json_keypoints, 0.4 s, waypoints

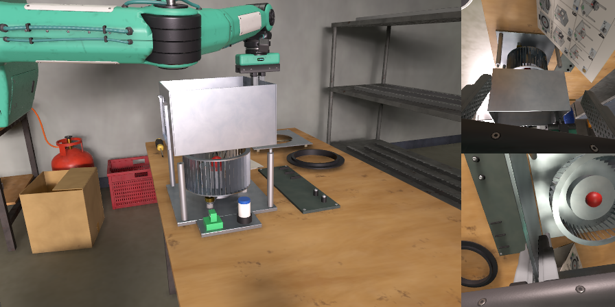R 725 -59 281, 0 -1 -100, -100 0 0, 3. L 575 337 384, 14 -59 -79, 99 1 16, 110. Base. Camera 385 -984 439, 26 92 -30, 96 -28 -3
{"right": {"points": [724.7, -58.7, 400.6, 736.8, -59.4, 280.7, 713.8, -59.3, 280.5]}, "left": {"points": [558.2, 407.9, 478.9, 639.0, 337.6, 394.3, 510.7, 336.1, 373.0]}, "base": [0.0, 0.0, 0.000]}

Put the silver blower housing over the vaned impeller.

{"right": {"points": [730.1, -56.2, 385.4, 736.0, -57.1, 265.1, 716.0, -57.0, 265.8]}, "left": {"points": [557.4, 408.0, 478.7, 638.8, 338.0, 394.5, 510.6, 335.6, 373.0]}, "base": [-0.1, -0.1, 0.000]}
